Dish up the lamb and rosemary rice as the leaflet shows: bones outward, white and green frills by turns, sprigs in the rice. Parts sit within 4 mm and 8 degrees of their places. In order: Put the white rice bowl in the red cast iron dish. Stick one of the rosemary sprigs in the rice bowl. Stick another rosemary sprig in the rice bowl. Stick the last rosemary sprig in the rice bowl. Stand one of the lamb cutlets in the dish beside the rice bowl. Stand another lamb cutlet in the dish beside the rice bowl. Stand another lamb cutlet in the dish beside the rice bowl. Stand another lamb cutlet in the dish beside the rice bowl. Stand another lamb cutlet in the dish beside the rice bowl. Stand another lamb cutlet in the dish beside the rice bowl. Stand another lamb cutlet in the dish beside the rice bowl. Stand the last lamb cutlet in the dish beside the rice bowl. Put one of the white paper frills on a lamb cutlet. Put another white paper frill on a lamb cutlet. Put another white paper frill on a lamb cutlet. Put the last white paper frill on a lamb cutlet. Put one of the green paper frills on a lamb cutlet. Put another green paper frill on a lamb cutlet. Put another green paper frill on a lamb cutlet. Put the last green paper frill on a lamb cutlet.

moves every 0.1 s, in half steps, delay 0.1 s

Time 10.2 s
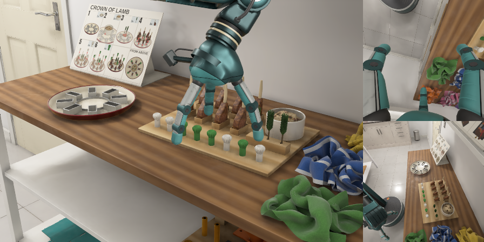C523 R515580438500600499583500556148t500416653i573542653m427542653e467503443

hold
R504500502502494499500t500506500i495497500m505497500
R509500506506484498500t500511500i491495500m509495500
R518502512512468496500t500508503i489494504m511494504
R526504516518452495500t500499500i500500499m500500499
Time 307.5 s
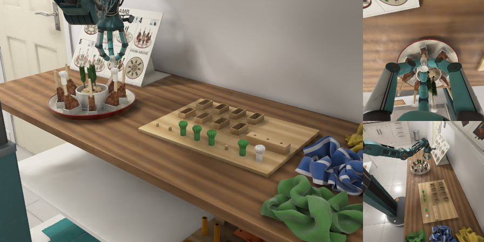C523 R439597628499600496524496403022t500482652i518510652m482510652e434543548

Rt500497500i502501500m498501500
Ri502501500m498501500
Rt500496500
Rt500497500
Rt500497500
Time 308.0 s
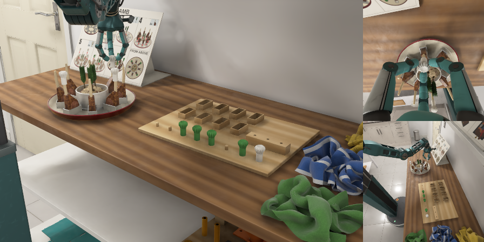C523 R439597628499600496524496403028t500479652i520511652m480511652e434543548

Ri501501501m499501501
hold
hold
R502482499t500496500i504502500m496502500
R503464497
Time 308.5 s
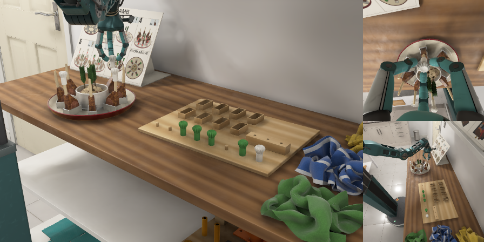C523 R439597628499600496524496403032t500476652i521512653m479512653e434543548

R516448485497502503500
R532448466490504508500
R559454443484504513500
R579466420480504516500
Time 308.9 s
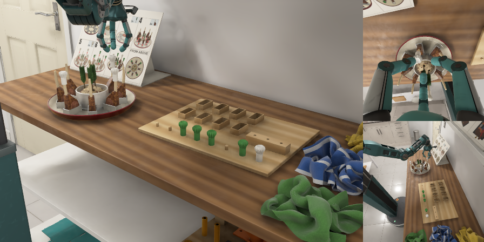C523 R443587624496600493523494403040t500472652i524514653m476514652e437543548

R594482406477506519500
R600494397477506519500
R600504393479504519500
R597508392483504517500
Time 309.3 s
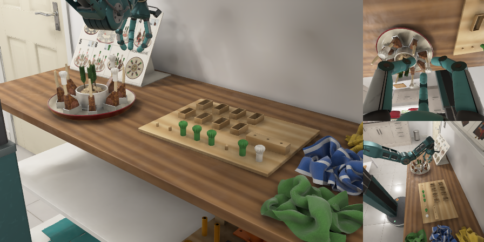C523 R461584604483596479521483404040t500472652i524514653m476514652e449545542

R596512394486504514500
R596514394488506513500
R596516392492506512500
R595516390495506508500
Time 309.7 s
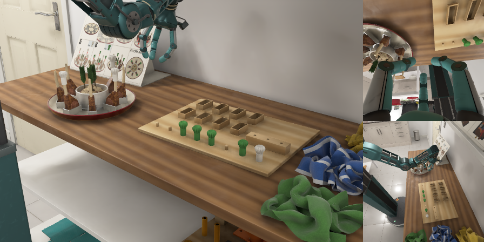C523 R481586583472592472519477405040t500472652i524514653m476514652e461548532

R593518391498508505500
R593516391501508502500
R592518389504508500500
R590518390506510498500
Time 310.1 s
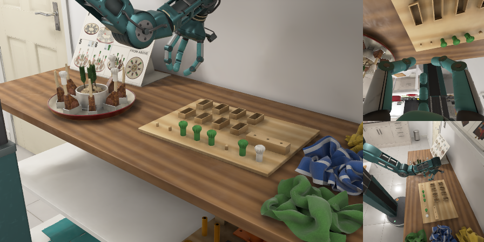C523 R500590560467591473515477404040t500472652i524514653m476514652e471551520

R589520391508510493500
R588522389509510490500
R586524390511510485500
R586524390512512482500
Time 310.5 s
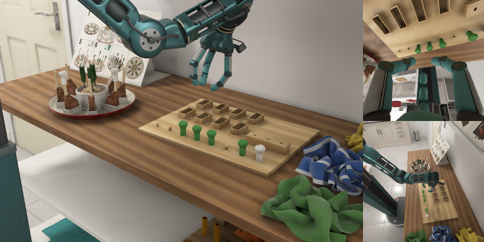C523 R518594538470594482507483402040t500472652i524514653m476514652e477553506

R584526390513512478500
R584532390512512476500
R580540392511510474500
R576548398511510472500
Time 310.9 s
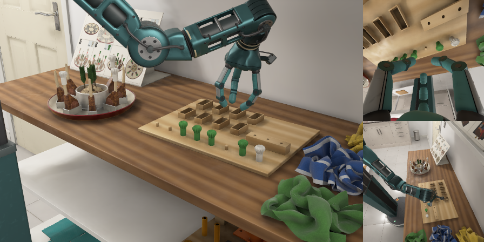C523 R536600515483598493496493400040t500472652i524514653m476514652e481554492

R563556413510508475500
R548562436507508480500
R529558463503504486500
R513546484
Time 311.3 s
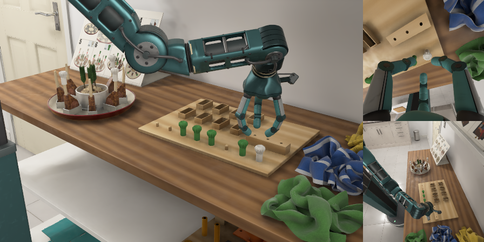C523 R548612499498600500490500400040t500472652i524514653m476514652e481554482

R503528497
hold
hold
hold
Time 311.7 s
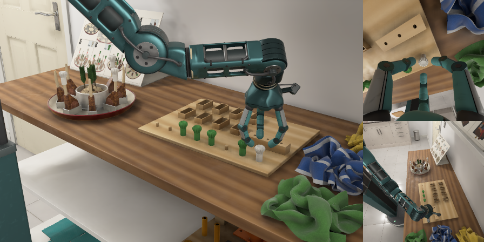C523 R549617498500600500490500400040t500472652i524514653m476514652e482554480

R498510501t500504500i496497500m504498500
R498520501502502499500
R501526502t500504500i496497500m504498500
R500522500t500504500i495497500m504497500
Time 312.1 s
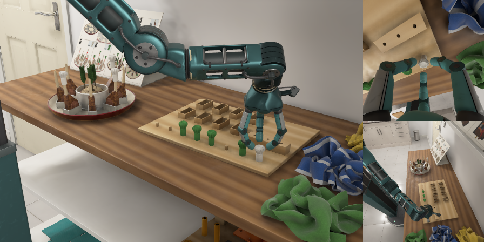C523 R549619498500600501490501401033t500475652i521512653m478512652e481554481

R500512500t500504500m504497500
R500506500t500504501i495497500m504497500
Rt500504501i495497500m505497500
Rt500504500i495497500m505497500
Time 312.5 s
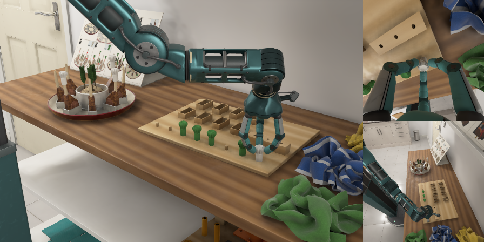C523 R549622498500600501489501401023t500480653i517510653m483510653e482554480

Rt500502499i497498499m503498499
Rt500505497i493496496m507496496
Rt500508495i489494493m511494493
Rt500509495i489493493
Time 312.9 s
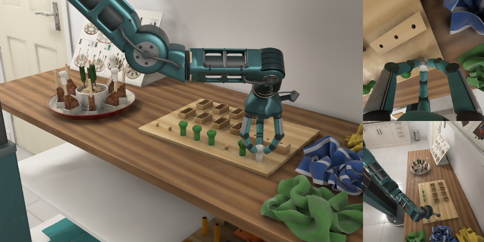C523 R549622498500600501489501401021t500481652i516509653m484509653e482554480

R500496500t500508496
R500482500t500508497
R498464501
R491446510498496501500i490494495
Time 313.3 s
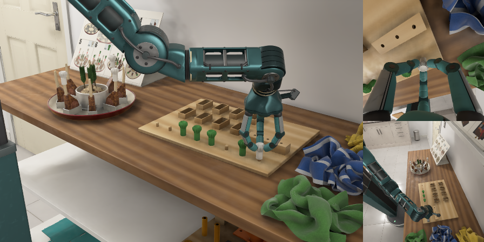C523 R549620498500600501489501401020t500481652i515509652m484509652e482554480

R481436522499494503500
R462432547497490503500
R441434570498486505500
R423444590496482506500
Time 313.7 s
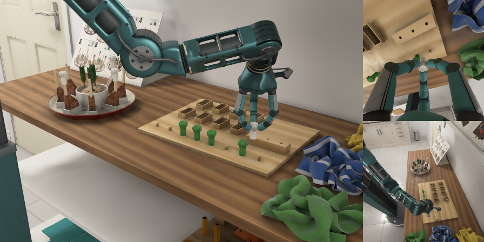C523 R544607505499600499495499400020t500481652i515509652m484509652e479557483

R413454598496482506500
R407462603496480506500
R405466603498480505500
R402470602500478504500
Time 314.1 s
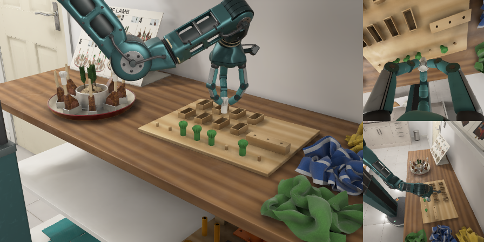C523 R526597524497600496508496400020t500481652i515509652m484509652e471562492

R400474601500478504500
R400476597501478504500
R398478597501478504500
R397478595501478502500
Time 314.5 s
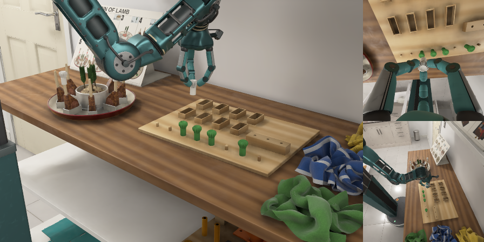C523 R506592545496600495523497403020t500481652i515509652m484509652e462565500

R396478592501478502500
R393478590501478504500
R391478589501478504500
R393478589503478501500
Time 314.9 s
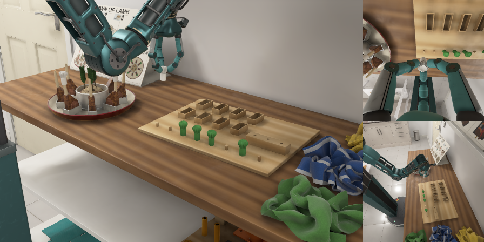C523 R484587564495600495538497408020t500481652i515509652m484509652e455565509

R390480587503480501500
R389480586503482503500
R386480583503484503500
R385480581503486501500
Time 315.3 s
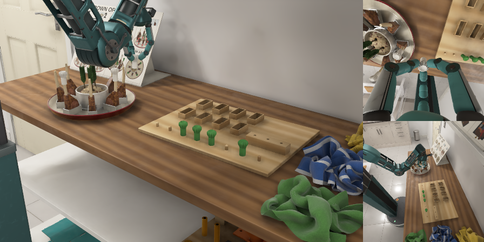C523 R461583582495600495551498414020t500481652i515509652m484509652e448563520

R385482581502488499500
R385484581502492499500
R382486578503494501500
R381488576504498500500
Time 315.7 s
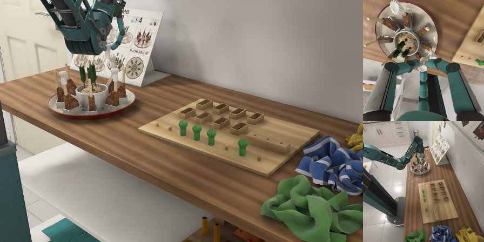C523 R438580598496600495557498418020t500481652i515509652m484509652e438558531

R381492576504500499500
R381500574506502498500
R384510571507502497500
R402524557507502497500
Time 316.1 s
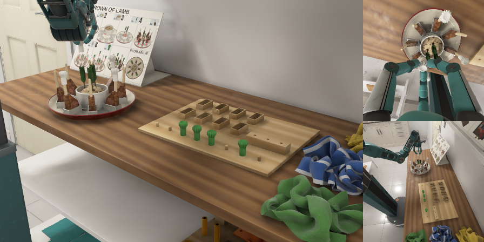C523 R413579613498600497557499418020t500481652i515509652m484509652e426552541

R427536543507502497500
R459544527
R484542513504502499500
R499528503
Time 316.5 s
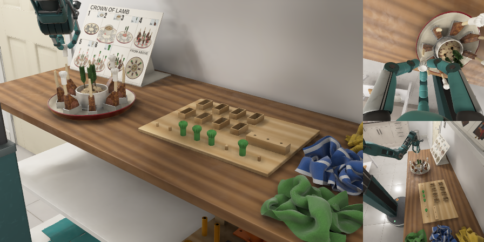C523 R399586621500600500556500417020t500481652i515509652m484509652e417548544

hold
hold
hold
R500500500
R500502500498500501500
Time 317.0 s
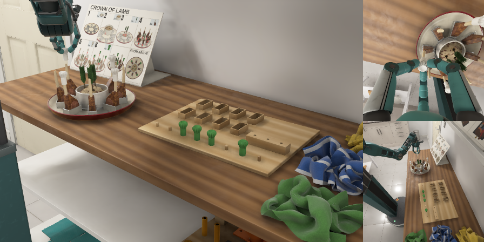C523 R399588622500600501556501417020t500481652i515509652m484509652e417549543

R500506500496500501500
R500508500496500501500
R500510500
R500512500
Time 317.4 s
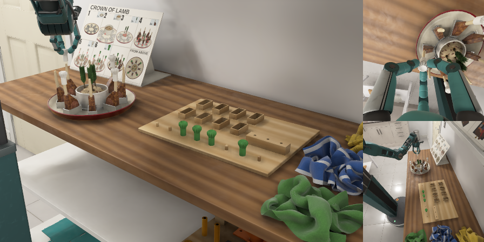C523 R399589621500600499556500417020t500481652i515509652m484509652e417548543

R500512500
R499512498
R499512498
R500514500
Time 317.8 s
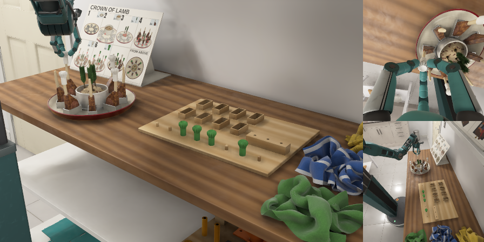C523 R399592622499600499556500417020t500481652i515509652m484509652e417549543

R500512500
R500512500
R502512499
R502512499
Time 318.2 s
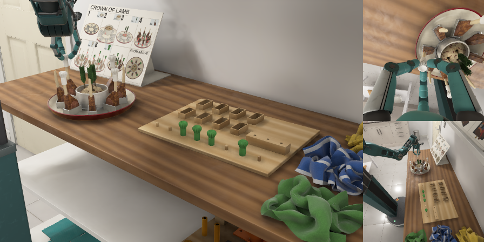C523 R399594621499600499556500417020t500481652i515509652m484509652e417549543

R500512500i490493495m509493495
R500512500
Ri490493495m509493495
Ri490493495m509493496
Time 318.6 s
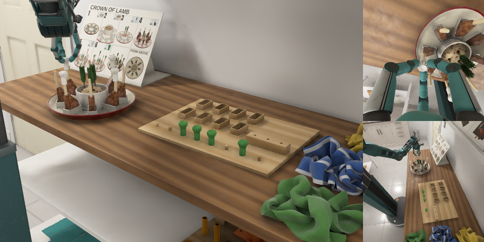C523 R399597621499600499556500417020t500481652i515509652m484509652e417550542

Ri490493495m509493496
Ri490493495m509493495
Rt500507497i492494496m508494496
Rt500503499i496498498m503497498
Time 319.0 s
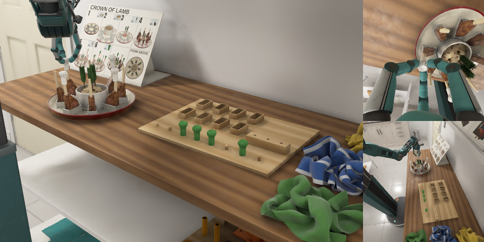C523 R399597621499600499556500417020t500481652i515509652m484509652e417550542

Rt500499500i501500500m499500500
hold
Rt500498500i501501500m499501500
Rt500498500i502501500m498501500
Rt500496500i503502500m497502500
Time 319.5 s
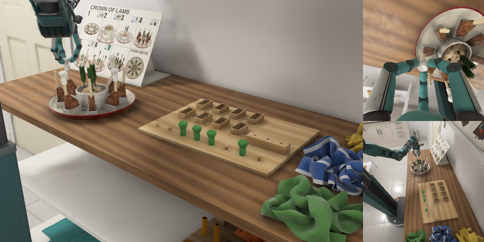C523 R399597621499600499556500417023t500480652i517510652m483510652e417550542

Rt500498500
Ri503502500
R500500500t500499500
hold
hold
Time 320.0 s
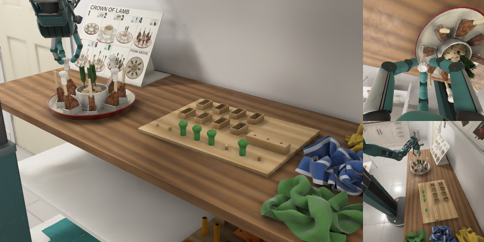C523 R399597621499600499556500417031t500476652i521512652m480512653e417550542

Rm499500500
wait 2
R500480500t500496500i504502500m496502500
R503460497
R518444486497500503500
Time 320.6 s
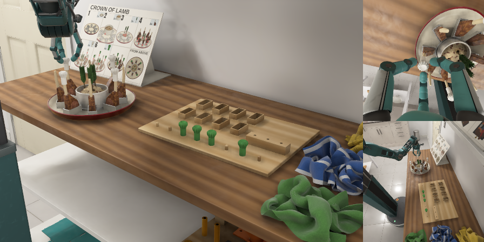C523 R399595621499600499556500417035t500474652i522513652m478513653e417550542

R540444472492502507500
R571452451488502513500
R598466432485502517500
R616484417485500517500
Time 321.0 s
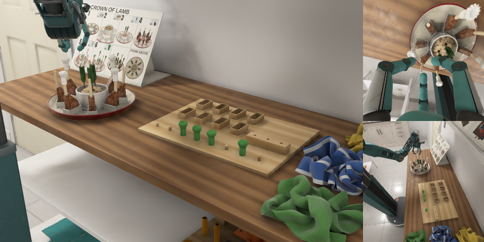C523 R409585614493600494555499417040t500472652i525514653m476514653e422550542

R620498411487500516500
R619508409489500515500
R618514407492502512500
R617518408497504508500
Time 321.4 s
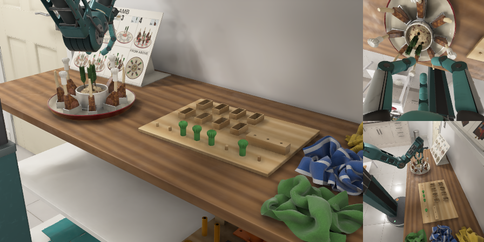C523 R433584596482598487555499416040t500472652i525514653m476514653e436557533

R616522406500506504500
R616524406503506501500
R615528404504508499500
R613530405504510494500
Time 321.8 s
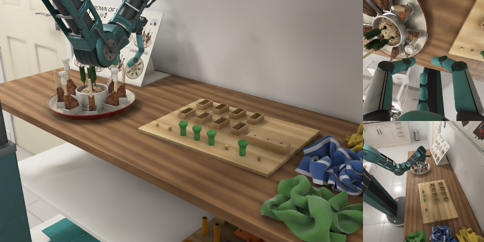C523 R456588578479597489551502414040t500472652i525514653m476514653e446563520

R610532406505512492500
R607536405506512487500
R605540406506510483500
R601548407505508481500
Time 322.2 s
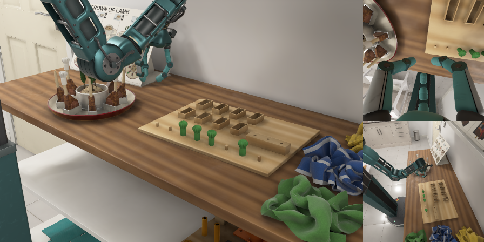C523 R479595558484599496544503410040t500472652i525514653m476514653e451567507

R596556409505506481500
R581568421504504481500
R562574439502502484500
R536568467500500489500
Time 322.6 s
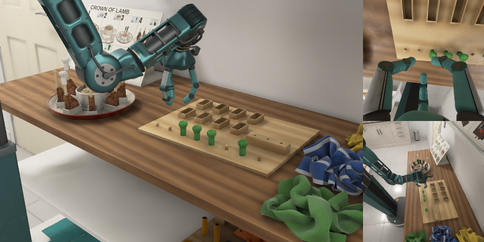C523 R497607541497600500541501409040t500472652i525514653m476514653e451570496

R516554485
R503530497
hold
R501500502
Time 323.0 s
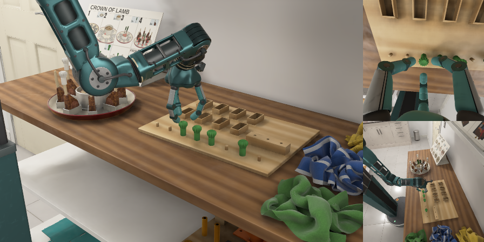C523 R501617538500600500541500409040t500472652i525514653m476514653e450571493

hold
R500502500t500502500i497499500m503498500
R500510500502500499500t500504500i496497500m505497500
R500522500t500504500
R502526499t500504500i495497500m505497500
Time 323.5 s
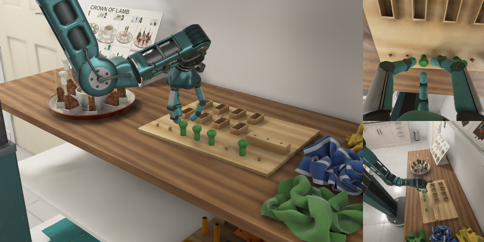C523 R501618538500600500541500409034t500474652i522513653m479512653e450571493

R499524498t500504500i495497500m505497500
R500514500t500504500m505497500
R500506500t500504500i495497500m505497500
Rt500504500i495497500m505497500
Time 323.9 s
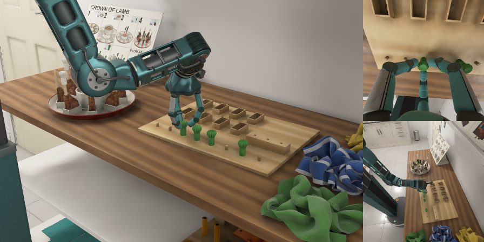C523 R501622538500600501541500409023t500479652i517510653m484509653e449572493

Rt500501500i497499499m503498499
Rt500504498i494496496m507496496
Rt500507496i490494494m511494493
Rt500509496i489494494m511493493
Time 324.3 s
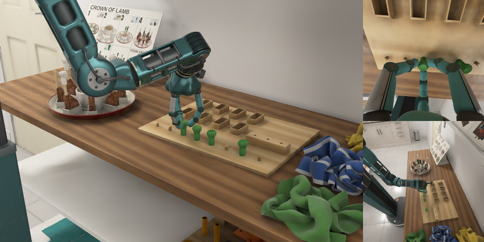C523 R501622538500600501541500409021t500480652i516509653m485509653e449571493

hold
R500496500m510494495
R500482500
R498466501t500507497
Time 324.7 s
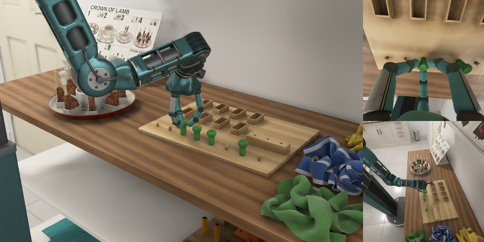C523 R501621538500600501541500409020t500481652i516509652m486508652e449572493

R493446505
R481432512
R457420527497500499500
R432418541496500500500
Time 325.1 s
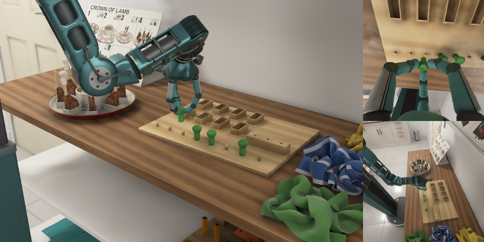C523 R499610539500600501541500409020t500480652i516509652m485508652e449571493

R411424554496500501500
R399434560
R392442563
R390448564
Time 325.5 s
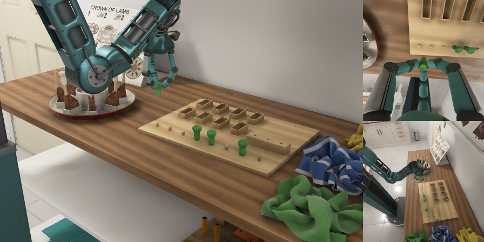C523 R480595551501600499541499409020t500480652i516509652m485508652e445572497

R386452561501498502500
R385454562
R384458560
R383462558
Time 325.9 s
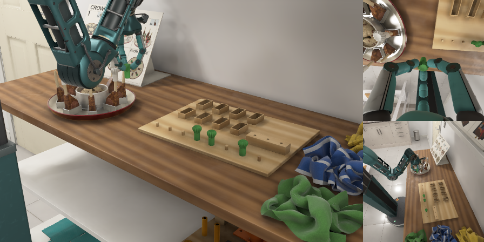C523 R457585563501600499542499409020t500480652i516509652m485508652e440571504

R386474555503500503500
R395490549
R418512538503500501500
R443530524503502501500
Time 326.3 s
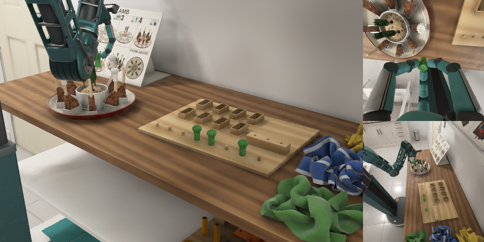C523 R434581574500600500542500409020t500480652i516509652m485508652e433570512

R468540512
R487538505
R498526501
hold
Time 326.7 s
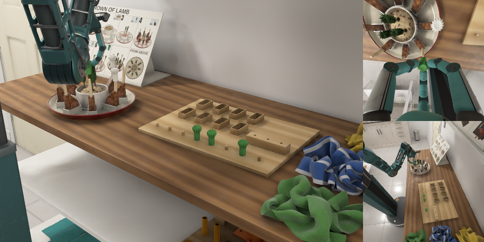C523 R428588577500600501541501409020t500480652i516509652m485508652e429571509

hold
hold
R500502500504500499500
R500504500508500499500
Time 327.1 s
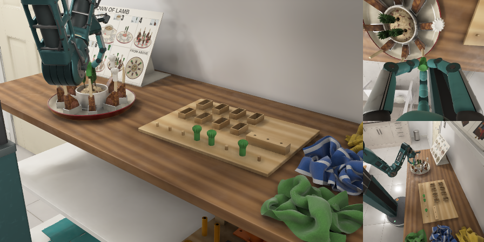C523 R428589577500600501541501409020t500480652i516509652m485508652e428571508

R499508498508500499500
R499508498506500500500
R500512500
R500512500
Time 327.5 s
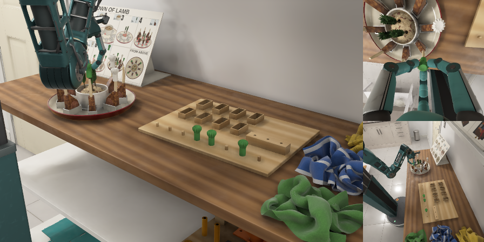C523 R428590577500600506541505409020t500480652i516509652m485508652e428573504

R500512500
R500512500
R500512500
R500512500t500508497i491493495m509493495
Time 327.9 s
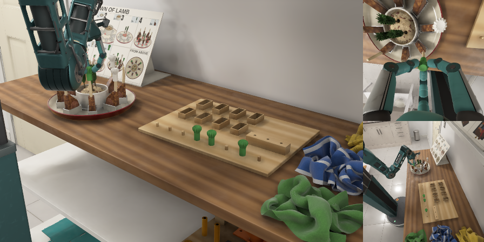C523 R428593577500600506541505409020t500480652i516509652m485508652e428573503

R500512500i491493495m509493495
R500512500i491493495m509493495
R500512500i491493495m509493495
R500512500i491493495m509493495
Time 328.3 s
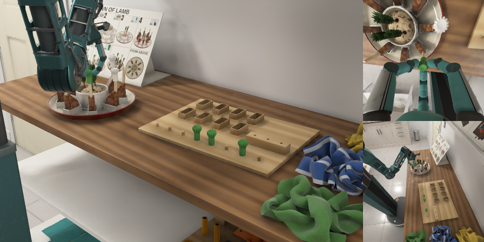C523 R428595577500600506541505409020t500481652i516509652m485508652e427573501

R500512500i491493495m509493495
R500508500i491493495m509493495
Ri491493495m509493495
Ri491493495m509493495
